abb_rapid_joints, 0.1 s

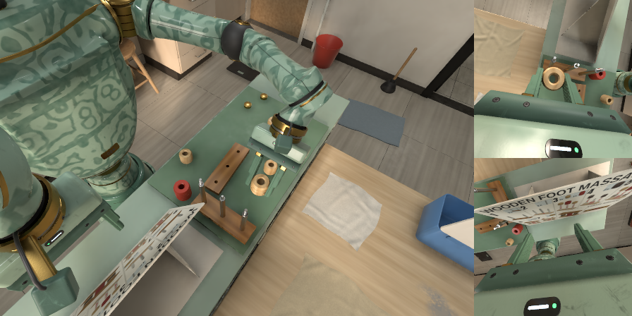R joints 134 35 -109 93 -97 113 -163, 476 -181 1191, 0 0 -100, 0 -100 0, 80. L joints 89 27 -67 67 133 -100 160, 596 98 1083, 1 -55 -83, -100 -2 0, 38. Torso joints 339. Base. Camera 678 -137 1552, -29 47 -84, 82 58 4
T_ROB_R: MoveAbsJ [133.7,35.0,-108.9,93.3,-97.2,112.8,-163.2], vmax, fine, tool0;
T_ROB_R: g_MoveTo 80.0;
T_ROB_L: MoveAbsJ [89.1,26.9,-67.4,67.0,132.6,-99.9,160.5], vmax, fine, tool0;
T_ROB_L: g_MoveTo 37.8;
Set_torso [339.1];
Set_base [0.0,0.0,0.0];

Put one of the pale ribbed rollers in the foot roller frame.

T_ROB_L: MoveAbsJ [89.5,23.4,-68.2,65.9,130.8,-98.1,161.7], vmax, fine, tool0;
T_ROB_L: g_MoveTo 0.0;
Set_base [0.2,-0.1,0.0];
